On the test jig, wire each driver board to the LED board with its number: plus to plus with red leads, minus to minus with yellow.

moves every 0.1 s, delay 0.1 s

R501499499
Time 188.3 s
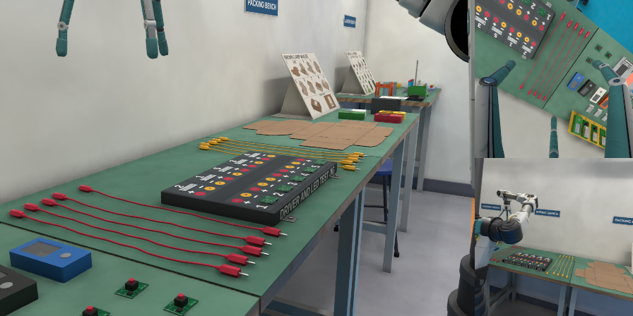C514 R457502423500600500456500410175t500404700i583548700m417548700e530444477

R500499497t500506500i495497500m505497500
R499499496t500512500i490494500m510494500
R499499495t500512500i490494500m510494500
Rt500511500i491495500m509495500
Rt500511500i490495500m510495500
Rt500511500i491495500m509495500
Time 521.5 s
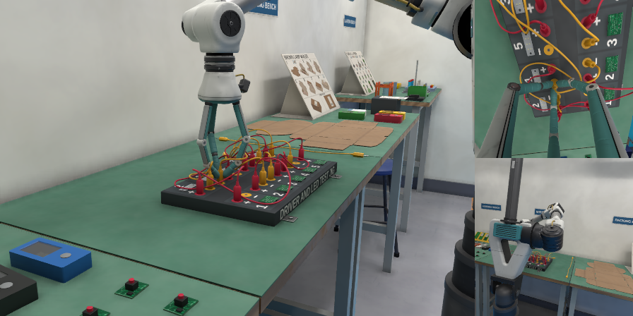C514 R491563466500600500539500408006t500492698i509506699m492504699e550455524

R501496498i473483486m528485486
Rt500521492i473484487m527485487
Rt500520492i474484487m526486487
Rt500514495i482489492m519490492
Rm518490492
R501498498t500508497i488492495m512494495
R501499499t500499499i498498498m502500498
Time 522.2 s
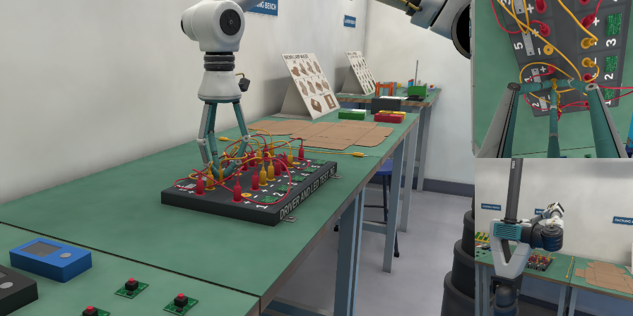C514 R491562466500600500539500408008t500491699i510506700m491504699e550454523

R501498499t500492500i505503500m494504500
R501495499t500491500i506504500m493505500
R501486499t500492501i506504500m493505501
R501476500t500498501i505503501m495504501
R501462508504501500500i504503500m497503500
R501454518508503501500t500501500m500501500
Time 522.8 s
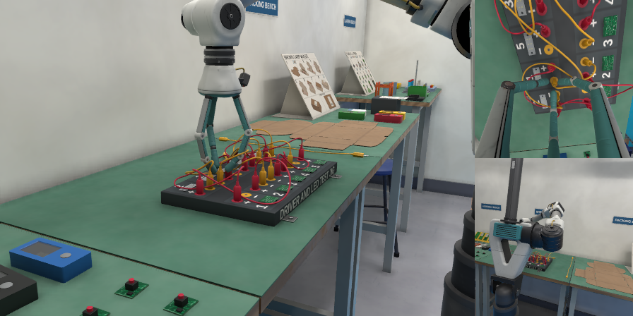C514 R491555467500600501539501408026t500482700i516509699m482510700e552450524

R500462534512505501500i503502500m502499500
R500477548515507502500i499499500
R499493558517508502500i498498500e507491506
R499500561518508503500e504498509
R499504562518507503500e500507514
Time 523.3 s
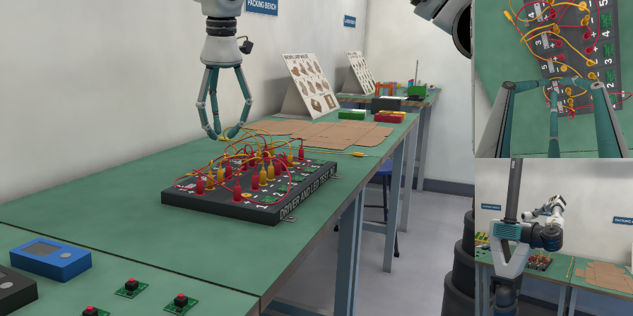C514 R490545487498598520530520407024t500482700i516509699m484509700e557442525

R499505562517507503500e500510518
R499505561517507504500e499512518
R499506561517507504500e499514519
R499506560518507505500e498517519
R499506561518507505500e498517518
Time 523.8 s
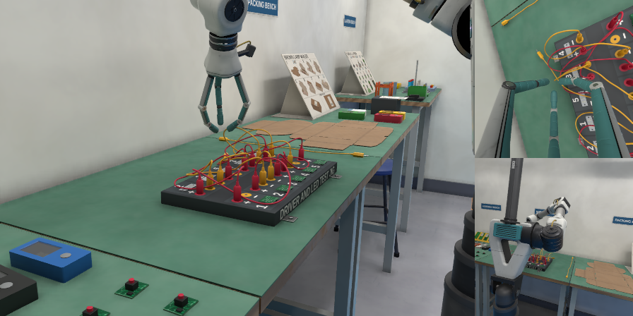C514 R490547517497589545519545413024t500482700i516509699m484509700e558446534

R499508560517506505500e497520518
R499511558517506505500e498520517
R500517549515505505500e496528519
R499522538512504504500e494528513
R499522524507502503500
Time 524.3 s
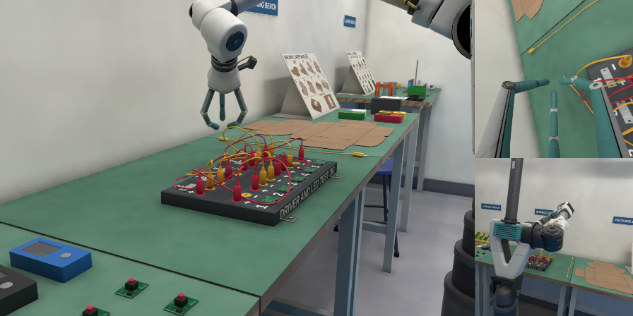C514 R490553546496574567506567426024t500482700i516509699m484509700e557456543

R500518513
R500510504
hold
hold
hold
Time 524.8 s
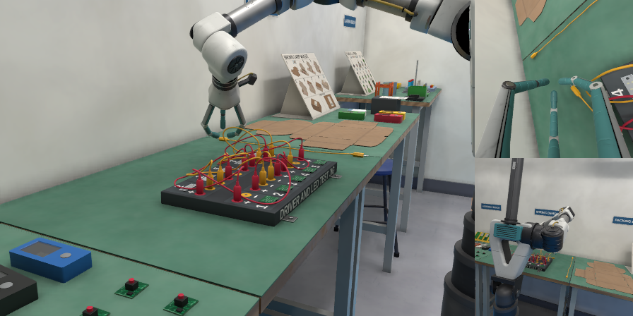C514 R489558550496572569505569428024t500482700i516509699m484509700e556459543

R501503495500506500500
R501508493499512500500
R500512490498517500500
R499513490498519500500
R499513490499520500500
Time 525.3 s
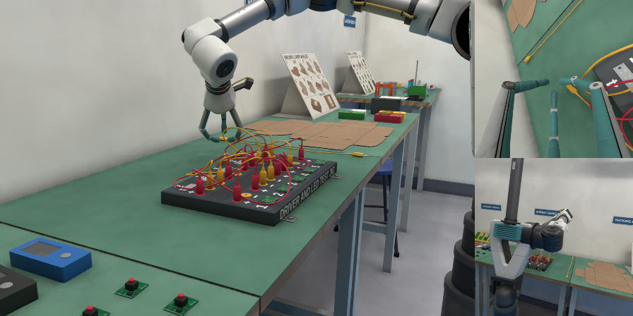C514 R490562547508574567492568427024t500482700i516509699m484509700e551466539

R499514491501521500500
R499514491502521500500
R500514492502519500500
R501514493502514500500
R501514495502509500500
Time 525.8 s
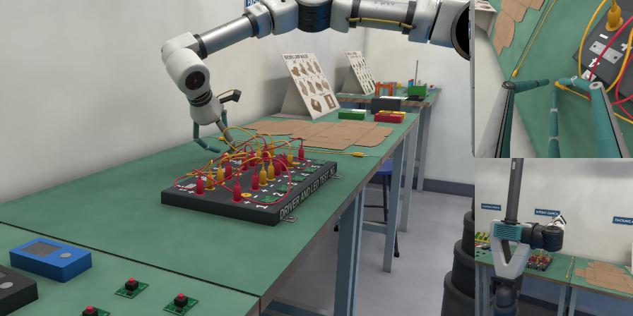C514 R491569543528572563471569434024t500482700i516509699m484509700e545479531

R501512496501504500500
R501508498t500503500i498499500m503498500
R501505499t500505500i496498500m505498500
Rt500505500
R501503500t500505500i496501501m505500501
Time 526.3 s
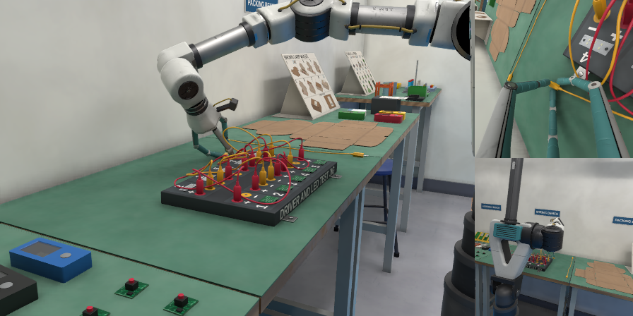C514 R491572543531572563468570436014t500487700i514504698m488504699e544482529

Rt500505500i500504501m500503501
Rt500501500i499504501m501503501
R501501500t500506498i493500499m508499498
R501496500t500508497i490498498m511497497
R501490500
R501482499t500507498i490498497m511497497
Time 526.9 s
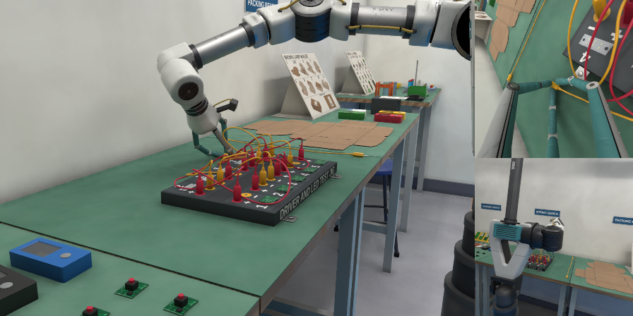C514 R491572543531572563468570436009t500492699i512504699m489503699e544482529

R501478499t500504499
R501480499t500504499i490497497m511497497
R501484499t500505498i489496496m512496495
R501491499t500506498i487495496m514494495
Rt500506498i486494495m515494494
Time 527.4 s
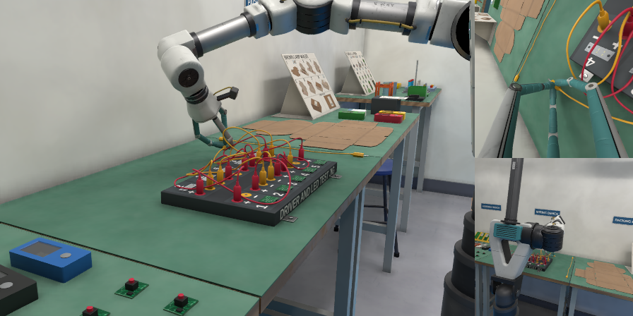C514 R491564543530572562468569435002t500496697i509503699m492502699e545477530

hold
Rt500506498
hold
R500496498
R499485495497500500500
R498472491492499500500
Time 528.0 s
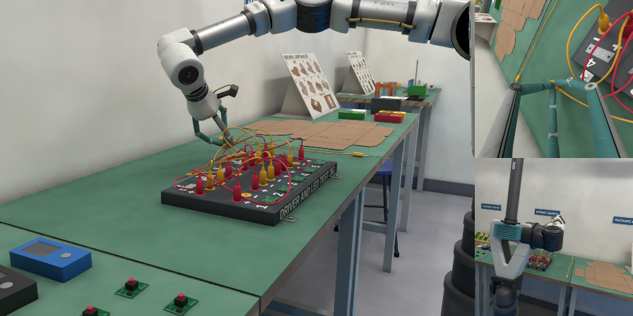C514 R491563543531572562469570435002t500497697i509503699m491502699e545476530

R497459485486498500500
R495454478481497499500
R491456469478497499500
R489465460477496500500
R487477453477496500500
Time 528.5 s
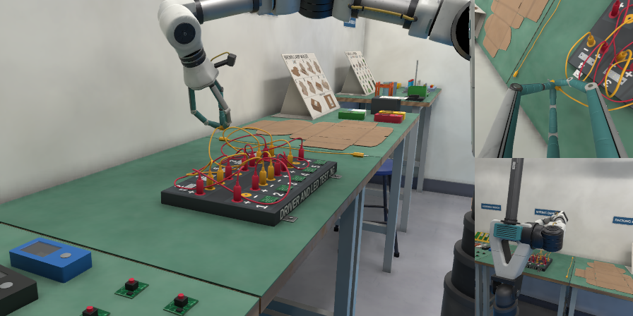C514 R487546530528587541472548417002t500497697i509503699m491502699e549467534

R486487450478496501500
R486494448478496501500
R486497447478496502500
R486498447477496502500
R486498447477495503500
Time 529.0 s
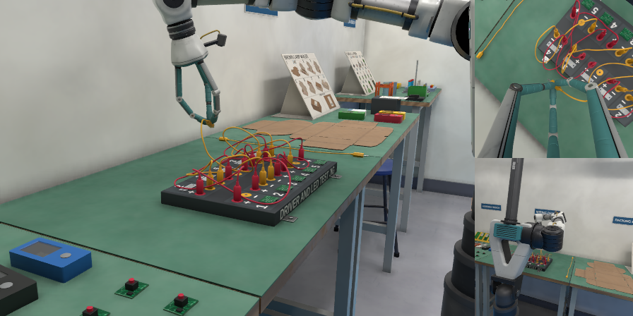C514 R480543506525596510477516404002t500497697i509503699m491502699e546471530

R485499448477495503500
R486499447478495503500
R487500447478496504500
R492500447478496505500
R501500449477496505500
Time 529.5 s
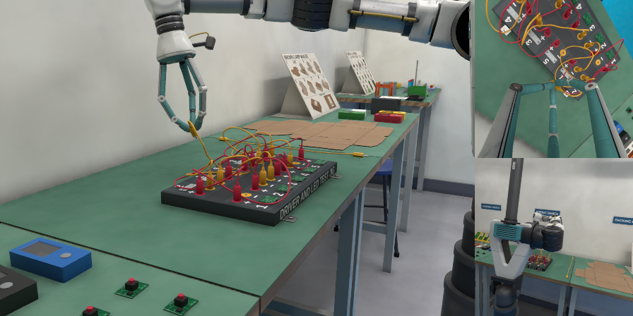C514 R474543482520596481484484403002t500497697i509503699m491502699e544479526

R514500451477496505500e506517526
R529501458477496505500
R542501467478496506500
R551503476478496506500
R555506482477497506500
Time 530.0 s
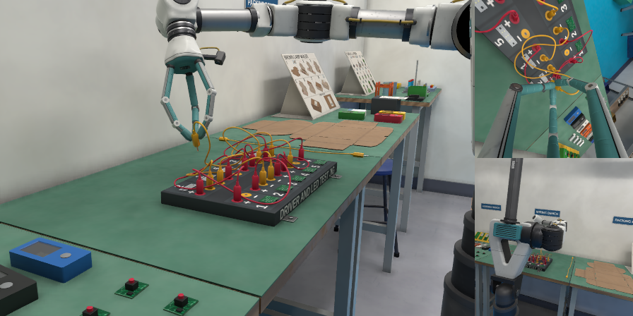C514 R485543460514584448494448414002t500497697i509503699m491502699e551488546

R553514485478497506500
R547524488480497506500
R532531491485498504500
R517534494490498503500
R507528496495499501500
